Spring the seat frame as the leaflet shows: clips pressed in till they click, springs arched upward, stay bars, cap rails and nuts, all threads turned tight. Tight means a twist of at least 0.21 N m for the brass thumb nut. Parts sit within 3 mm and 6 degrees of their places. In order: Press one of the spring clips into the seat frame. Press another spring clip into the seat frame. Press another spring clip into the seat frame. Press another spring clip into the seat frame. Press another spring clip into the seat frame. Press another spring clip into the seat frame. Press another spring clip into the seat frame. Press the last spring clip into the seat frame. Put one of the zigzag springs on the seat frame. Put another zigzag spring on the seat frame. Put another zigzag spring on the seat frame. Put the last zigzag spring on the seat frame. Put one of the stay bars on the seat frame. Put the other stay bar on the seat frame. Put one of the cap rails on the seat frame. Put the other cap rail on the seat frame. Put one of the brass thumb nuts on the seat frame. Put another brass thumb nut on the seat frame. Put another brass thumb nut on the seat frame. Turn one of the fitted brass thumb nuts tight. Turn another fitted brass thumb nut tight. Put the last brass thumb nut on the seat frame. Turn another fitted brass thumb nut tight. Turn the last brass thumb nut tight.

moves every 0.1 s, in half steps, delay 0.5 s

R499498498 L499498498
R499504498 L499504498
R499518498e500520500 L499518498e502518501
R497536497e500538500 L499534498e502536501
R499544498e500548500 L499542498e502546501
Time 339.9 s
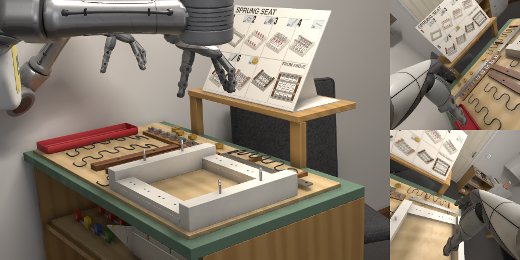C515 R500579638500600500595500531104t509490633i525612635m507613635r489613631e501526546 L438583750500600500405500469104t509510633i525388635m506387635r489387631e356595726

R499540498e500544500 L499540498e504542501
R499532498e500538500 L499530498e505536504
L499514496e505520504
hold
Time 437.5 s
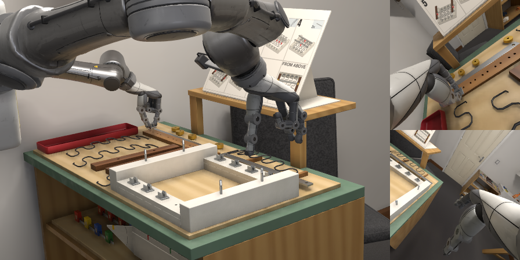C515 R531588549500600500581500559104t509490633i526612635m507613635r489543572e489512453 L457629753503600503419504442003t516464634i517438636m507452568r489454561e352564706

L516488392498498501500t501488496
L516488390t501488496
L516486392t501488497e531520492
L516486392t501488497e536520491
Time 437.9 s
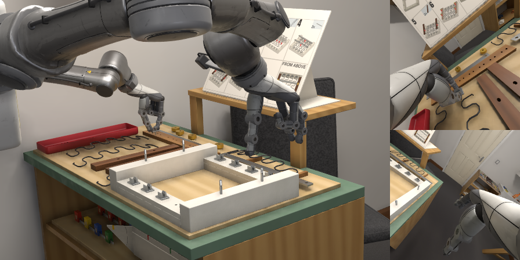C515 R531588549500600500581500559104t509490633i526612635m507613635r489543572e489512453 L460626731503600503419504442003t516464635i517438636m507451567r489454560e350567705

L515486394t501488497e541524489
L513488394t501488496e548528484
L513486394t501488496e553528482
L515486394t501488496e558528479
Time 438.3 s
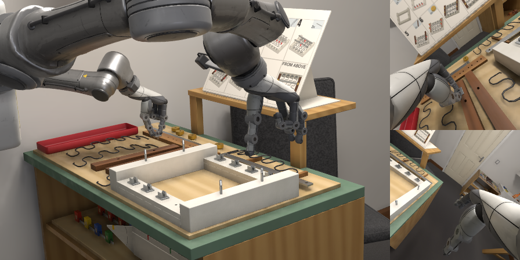C515 R531588549500600500581500559104t509490633i526612635m507613635r489543572e489512453 L464624708503600502420504441003t516464634i517438636m507451567r489454560e353572703

L515486394500500500500t501488497e565528475
L515486394t501488497e569528469
L513486394t501488497e572528464
L513486394t501488496e576526459
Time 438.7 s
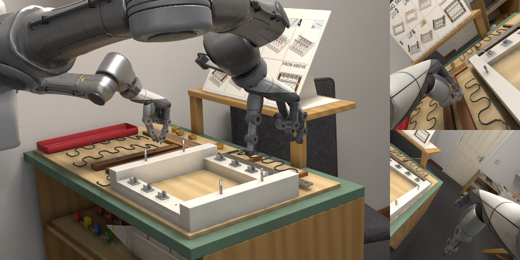C515 R531588549500600500581500559104t509490633i526612635m507613635r489543572e489512453 L467621685503600502420504441003t516464634i517438636m507451567r489454560e362577700

L513488394t501488496e579526456
L515486394t501488496e581524448
L513486394t501488497e580522444
L513486394500498500500t501488497e580518437
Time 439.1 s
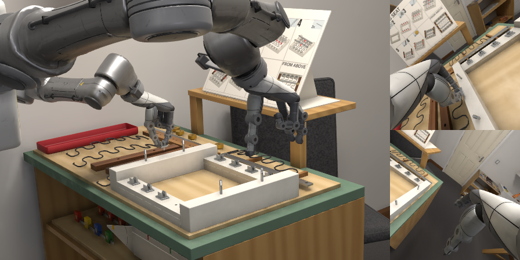C515 R531588549500600500581500559104t509490633i526612635m507613635r489543572e489511453 L471618663503600503420504441003t516464635i517438636m507451567r489454560e376583694

L513488396t501488497e579516433
L513490394t501488496e574514427
L513492394t501488496e569514424
L513498394498500501500t501488496e567506425
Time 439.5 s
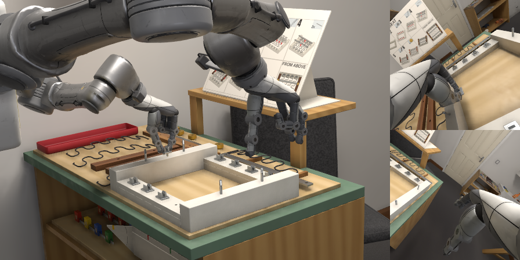C515 R531588549500600500581500559104t509490633i526612635m507613635r489543572e489512453 L474616641503600502420504441003t516464634i517438636m507451567r489454560e393589683

L515508396t501488497e571478441
L512524406t501488497e570456459
L510538422t501488497e561448469
L504548449t501488496e540460482
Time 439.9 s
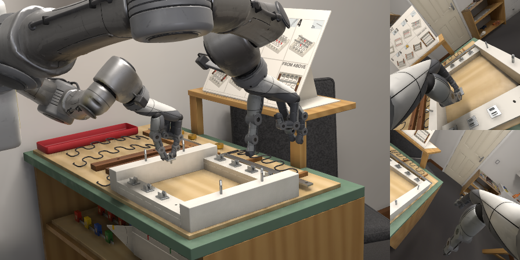C515 R531588549500600500581500559104t509490633i526612635m507613635r489543572e489512453 L478614618503600503420504440003t516464634i517438636m507451567r489454560e409592668

L501546475t501488496e522472494
L498528493t501488496e508486500
L498508499t501488497
Lt501488497
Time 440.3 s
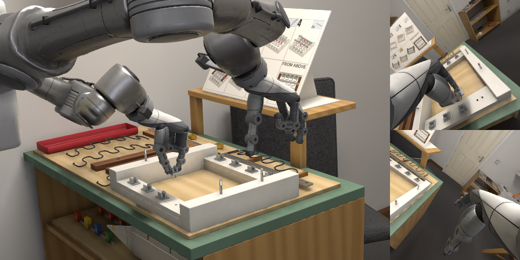C515 R531588548500600500581500559104t509490633i526612635m507613635r489543572e489512453 L481617597503600502420504440003t516464635i517438636m507451567r489454560e423585657

Lt501488497
L498498501t501488496
Lt501488496
L497498503t501488496
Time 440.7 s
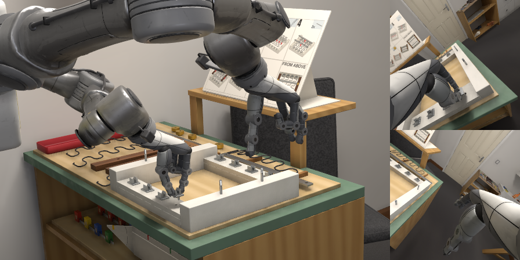C515 R531588549500600500581500559104t509490633i526612635m507613635r489543572e489512453 L482625592503600502420503440003t516464634i517438636m507451567r489454560e425582657

L495498503t501488497
L495498503t501488497
Lt501488497
Lt501488496
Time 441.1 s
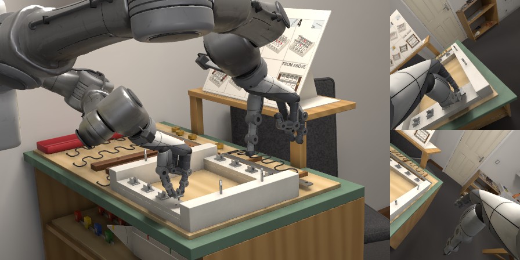C515 R531588549500600500581500559104t509490633i526612635m507613635r489543572e489512453 L482625592502600502420503440003t516464634i517438636m507451567r489454560e425582657

Lt501488496
L498504499t501488496
L500514500t501488497e506492500
L500522500t501488497e510486501
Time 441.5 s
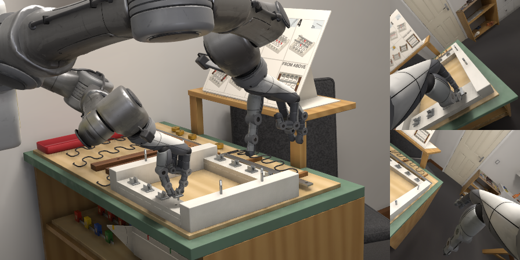C515 R531588549500600500581500559104t509490633i526612635m507613635r489543572e489512453 L482625592502600502420503440003t516464635i517438636m507451567r489454560e425582657

L500524500t501488497e508486502
L498520501t501488496e504492499
Lt501488496
Lt501488496
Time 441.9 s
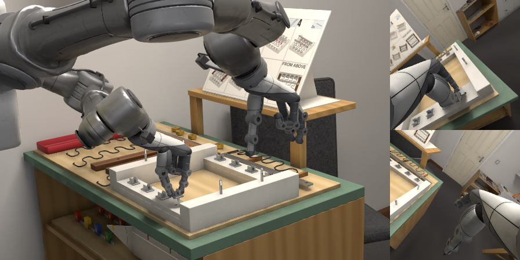C515 R531588549500600500581500559104t509490633i526612635m507613635r489543572e489512453 L482627592502600502420503440003t516464634i517438636m507451567r489454560e425581657

Lt501488497
Lt501488497
L498502499t502480493i504520492m500500501r500500501
L498510501t503470488i506530486
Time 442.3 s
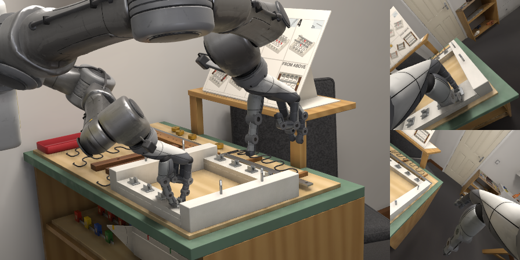C515 R531588549500600500581500559104t509490633i526612635m507613635r489543572e489512453 L482631592502600502420503440003t516464634i517438636m507451567r489454560e426580658

L498516501t503469487i505531485
L496524499t504469486i504531484
L496530501t504469487r500500499
L496534501t503469487
L496534501t503469487m500500499
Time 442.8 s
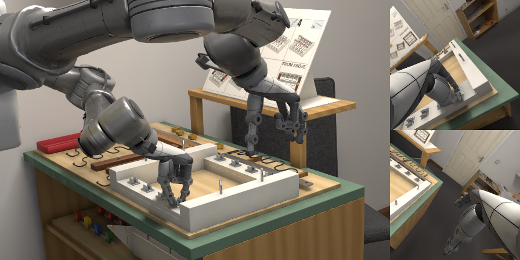C515 R531588549500600500581500559104t509490633i526612635m507613635r489543572e489512453 L482631592503600502420503440003t516463634i520438636m507451568r489454561e426580658

Lt503470487
L498528501501500502500t503470487
L498516501t503470487
L496506501t503469487
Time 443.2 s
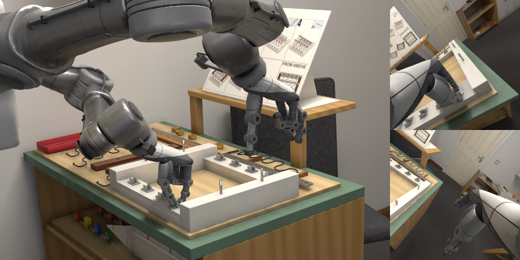C515 R530588548500600500581500559104t509490633i526612635m507613635r489543572e489512453 L482632592504600502420504440002t516463634i517438636m507451568r489454561e426580658

L496498501t503469487e504494499
L496494501t503469487
L496494501t504469487
Lt504469487
